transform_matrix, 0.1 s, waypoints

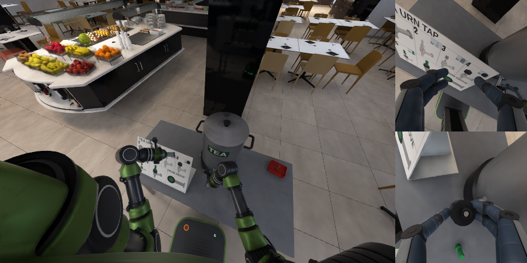R 411 3 168, 40 21 -89, 89 -34 32, 37, tips 0 -27 145, 12 28 146, -12 27 147. L 408 262 340, 43 -6 -90, 26 -95 19, 47, tips 0 33 145, 12 -32 147, -12 -32 147. Base. Camera 106 17 991, 61 14 -78, 22 -98 0
right matrix: 0.233 0.886 0.401 0.411 0.918 -0.336 0.208 0.003 0.319 0.320 -0.892 0.168; gripper: 0.037; thumb: 0.000 -0.027 0.145; index: 0.012 0.028 0.146; middle: -0.012 0.027 0.147
left matrix: 0.864 0.257 0.433 0.408 0.312 -0.948 -0.059 0.262 0.395 0.186 -0.899 0.340; gripper: 0.047; thumb: 0.000 0.033 0.145; index: 0.012 -0.032 0.147; middle: -0.012 -0.032 0.147
base: 0.000 0.000 0.000

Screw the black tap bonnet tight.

right matrix: 0.821 0.372 0.433 0.413 0.469 -0.872 -0.140 0.005 0.326 0.318 -0.890 0.168; gripper: 0.022; thumb: 0.000 0.004 0.132; index: 0.012 0.003 0.138; middle: -0.012 0.001 0.138
left matrix: 0.863 0.250 0.439 0.408 0.302 -0.952 -0.053 0.262 0.405 0.178 -0.897 0.340; thumb: 0.000 0.032 0.146; index: 0.012 -0.031 0.147
base: 0.000 0.000 -0.001
